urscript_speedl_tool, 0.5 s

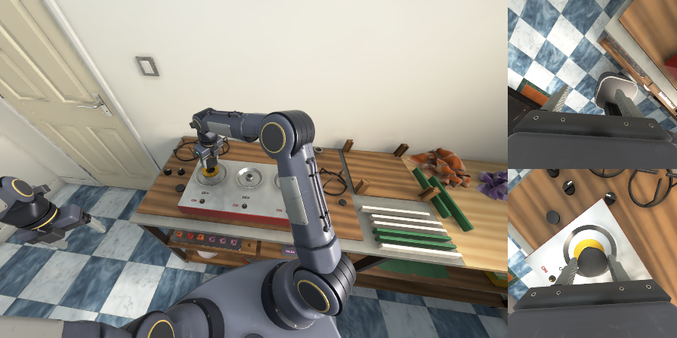R -190 534 512, -16 98 12, 62 0 79, 57. L -518 521 183, 1 100 0, 88 0 48, 88. Base. Head -18 49. Camera 1545, 0 75 66, 100 0 0

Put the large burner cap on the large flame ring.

speedl(in_tool([0.008, -0.012, 0.020, 0.00, 0.00, -0.01]), a=5) # right
rq_move(145) # right
speedl(in_tool([0.000, 0.000, 0.000, 0.00, 0.00, 0.00]), a=5) # left
rq_move(50) # left
set_base([0.000, 0.000, 0.000])
set_head([0.00, 0.00])
